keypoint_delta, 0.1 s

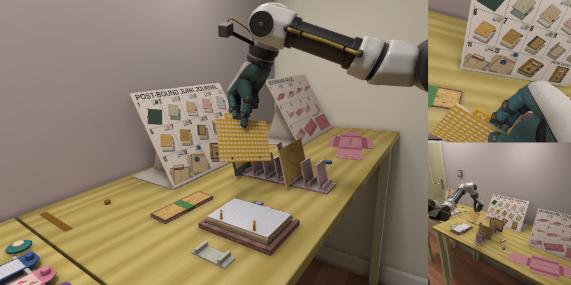R 58 127 665, -3 95 -31, -46 26 85, 0, tips 15 40 124, 24 52 126, 6 53 125, -10 43 56, -22 41 51. Base. Camera 1092, -1 25 97, 100 5 0

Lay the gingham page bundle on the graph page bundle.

R504513488490490478495494479t507541474i493477487m498480487r500499500l500500500
